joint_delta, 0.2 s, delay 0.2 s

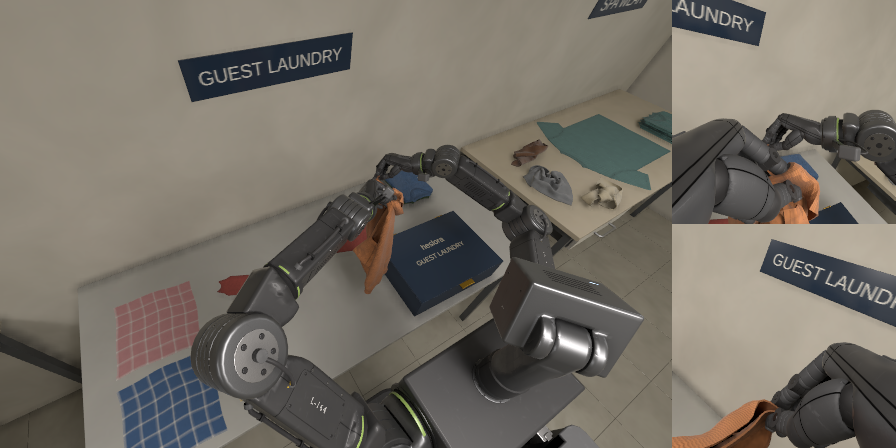R joints 84 52 -61 94 85 -51 25, 621 -166 495, 23 47 -85, 87 29 40, 0, tips 14 37 104, 19 45 106, 3 37 105, -11 38 102, -24 40 91. L joints 146 31 -120 110 125 -16 79, 456 -77 599, -17 -82 -54, -98 21 0, 0, tips 15 -40 103, 20 -49 107, 2 -41 105, -10 -38 103, -23 -40 91. Torso joints 832. Base. Camera 86 314 1116, 54 -34 -77, -49 -87 5

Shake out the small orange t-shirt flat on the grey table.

R524484521436611456256500t506540469i496471483m502488492r500500500l500500500 L497473508539494548516500t505463471i493534481m503513492r500500500l500500500 B500500500
